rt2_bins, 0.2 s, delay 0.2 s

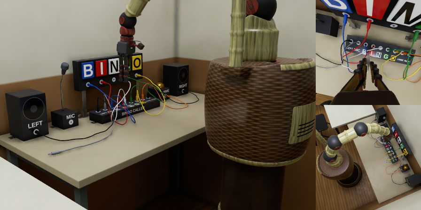R 673 139 985, 6 4 -100, 39 -92 -1, 10. Base. Camera -696 1089 1308, 73 -62 -27, -65 -76 0

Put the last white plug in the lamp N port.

0 153 120 122 128 127 115 255 128 128 128
